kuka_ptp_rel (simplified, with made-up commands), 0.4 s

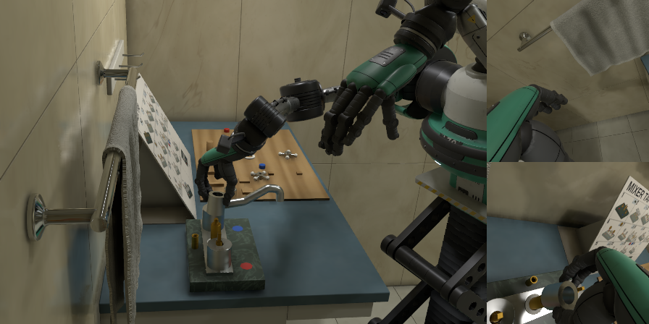R joints 86 18 -69 72 37 -114 100, 620 -143 151, -5 0 -100, 47 -88 -2, 29, tips 15 24 124, 24 69 125, 5 67 125, -10 43 56, -22 42 51. L joints 99 40 -45 93 62 -108 37, 561 206 402, 0 0 -100, -100 0 0, 96, tips 15 12 123, 21 -106 124, 4 -106 125, -13 -107 122, -28 -104 102. Torso joints 211. Base. Camera 1053 780 669, -43 -81 -39, -89 45 5

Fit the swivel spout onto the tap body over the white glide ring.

R: PTP_REL {A1 1.30, A2 -3.55, A3 -1.16, A4 -7.64, A5 0.97, A6 -0.62, A7 -5.03}
R: GRIP(14.3)
L: PTP_REL {A1 -0.03, A2 0.02, A3 0.00, A4 -0.07, A5 0.00, A6 0.06, A7 -0.07}
